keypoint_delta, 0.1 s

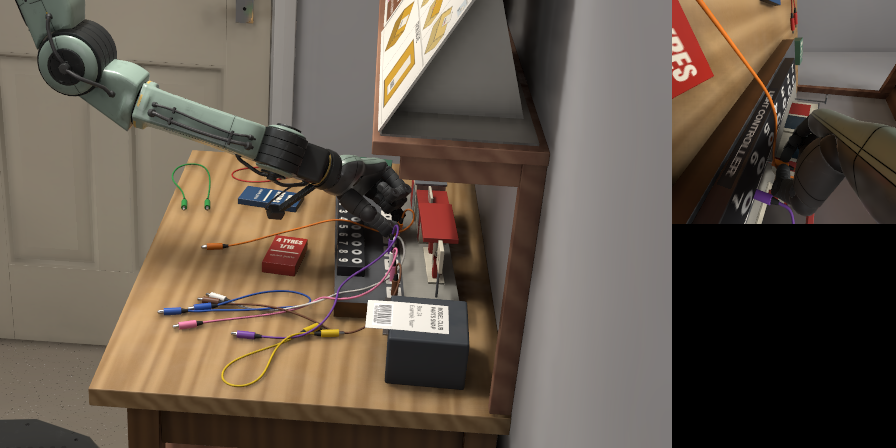R 153 810 1669, 77 59 -25, 31 0 95, 0, tips 23 41 129, 25 65 131, 8 53 80, -14 50 71. Camera 866, 2 44 90, 100 -5 0

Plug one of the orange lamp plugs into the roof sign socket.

R497502500500500500500500500t500503499i501496497m500500501r500500500
